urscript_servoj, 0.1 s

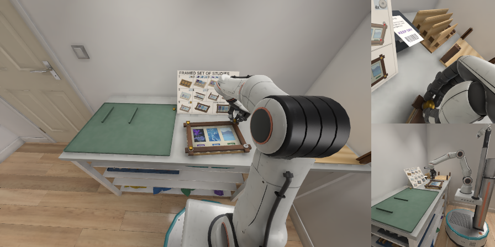R joints -7 15 99 -62 76 75, 636 -59 67, -1 0 -100, 31 -95 0, 11, tips 21 50 176, 34 82 177, 9 81 177, -14 61 79, -31 59 72. Torso joints 340. Base. Camera 21 168 609, 70 10 -71, 15 -99 0
servoj([-0.1180, 0.2637, 1.7313, -1.0856, 1.3292, 1.3100])
rq_move(235)
set_thumb([0.021, 0.050, 0.176])
set_index([0.034, 0.082, 0.177])
set_middle([0.009, 0.081, 0.177])
set_ring([-0.014, 0.061, 0.079])
set_little([-0.031, 0.059, 0.072])
set_torso([0.340])
set_base([0.000, 0.000, 0.0000])

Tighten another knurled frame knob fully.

servoj([-0.1317, 0.4121, 1.5216, -1.1596, 1.7017, 1.4473])
rq_move(255)
set_thumb([0.025, 0.072, 0.169])
set_index([0.031, 0.073, 0.174])
set_middle([0.008, 0.073, 0.174])
set_little([-0.030, 0.059, 0.073])
set_base([0.000, 0.000, -0.0001])
